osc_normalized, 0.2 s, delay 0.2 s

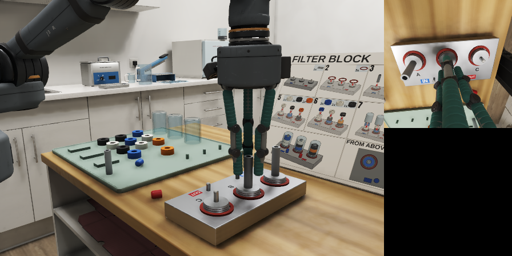R 453 -355 82, 1 -1 -100, -76 -64 0, 23. Base. Camera 40 -687 267, 64 74 -22, 75 -66 -2

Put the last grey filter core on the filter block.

[0.000, 0.000, 0.047, 0.000, 0.000, 0.000, 0.56, 0.000, 0.000, 0.000]
